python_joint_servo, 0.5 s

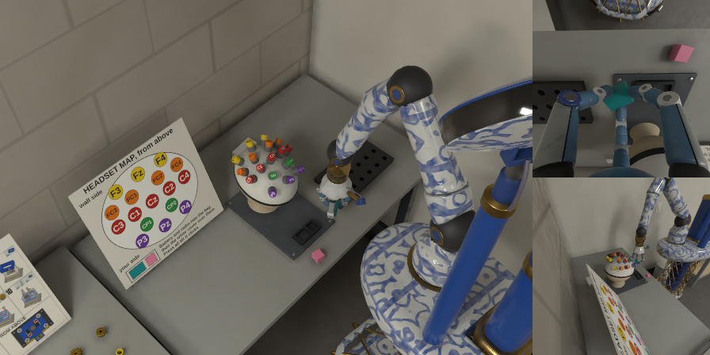R joints 10 38 16 127 -32 19 -35, 419 24 834, 1 0 -100, 38 92 0, 27, tips 0 -22 145, 17 10 145, -20 11 146. Torso joints 576. Base. Camera -300 816 2331, 49 -37 -79, -61 -79 -1
arm.servo_j([0.178, 0.661, 0.279, 2.208, -0.554, 0.334, -0.607])
arm.gripper.move(0.027)
arm.move_thumb(0.000, -0.022, 0.145)
arm.move_index(0.017, 0.010, 0.145)
arm.move_middle(-0.020, 0.011, 0.146)
torso.move(0.576)
base.move(0.000, 0.000, 0.000)

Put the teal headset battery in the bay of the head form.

arm.servo_j([-0.116, 0.715, 0.167, 2.147, -0.387, 0.298, -0.202])
arm.gripper.move(0.012)
arm.move_thumb(0.000, -0.009, 0.140)
arm.move_index(0.004, 0.002, 0.138)
arm.move_middle(-0.005, 0.000, 0.138)
